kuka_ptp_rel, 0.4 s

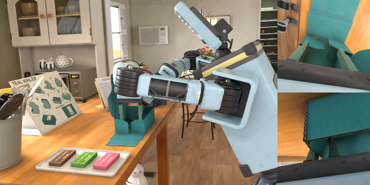R joints 131 31 -110 110 64 -64 77, 564 -94 952, 54 10 -84, -20 98 -1, 24. L joints 129 29 -97 97 101 -88 -11, 505 113 992, 1 0 -100, 98 19 0, 77. Torso joints 409. Base. Camera -120 1285 1365, 43 -88 -19, -90 -43 -5

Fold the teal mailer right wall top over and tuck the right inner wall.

R: PTP_REL {A1 0.03, A2 0.14, A3 0.12, A4 0.02, A5 -0.14, A6 -0.81, A7 -0.48}
R: GRIP(0.2)
L: GRIP(78.1)
